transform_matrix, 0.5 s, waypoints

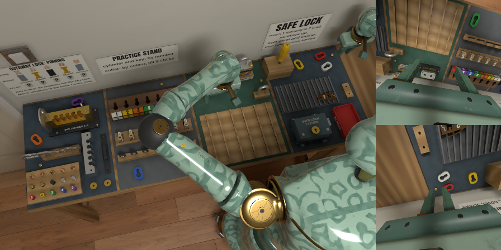R 585 -316 123, 9 -1 -100, 0 100 -1, 19. L 459 224 206, 2 -1 -100, -1 100 -1, 84. Base. Camera -15 434 1258, 35 -7 -93, -21 -98 0
right matrix: -0.996 0.001 0.093 0.585 0.000 1.000 -0.011 -0.316 -0.093 -0.011 -0.996 0.123; gripper: 0.019
left matrix: -1.000 -0.007 0.015 0.459 -0.007 1.000 -0.014 0.224 -0.015 -0.014 -1.000 0.206; gripper: 0.084
base: 0.000 0.000 0.000

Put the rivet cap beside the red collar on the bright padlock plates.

right matrix: -0.991 0.001 0.134 0.638 -0.002 1.000 -0.021 -0.340 -0.134 -0.021 -0.991 0.042
left matrix: -1.000 -0.007 0.005 0.419 -0.007 1.000 -0.011 0.234 -0.005 -0.011 -1.000 0.248
